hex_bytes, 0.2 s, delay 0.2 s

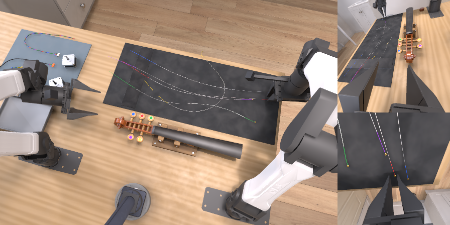R 337 737 308, 10 99 1, 10 -2 99, 16. L -222 656 258, 91 41 2, -17 44 -88, 64. Camera 758, 0 94 33, 100 0 0

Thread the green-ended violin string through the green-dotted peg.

9177A46FD79A97F712CAE7A17B3839648772A2755E
